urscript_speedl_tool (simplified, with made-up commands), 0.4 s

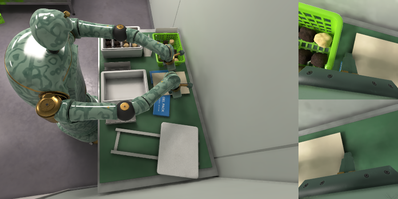R 267 887 439, 42 91 5, 12 0 -99, 0. L 245 889 623, 41 91 5, 13 0 -99, 0. Base. Camera 921, 8 91 41, 100 -9 0

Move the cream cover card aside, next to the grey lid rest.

right: speedl(in_tool([0.021, -0.005, -0.046, 0.00, 0.00, 0.00]), a=5)
right: rq_move(252)
left: speedl(in_tool([0.021, 0.006, -0.046, 0.00, 0.00, 0.00]), a=5)
left: rq_move(255)
set_base([0.000, 0.000, 0.000])
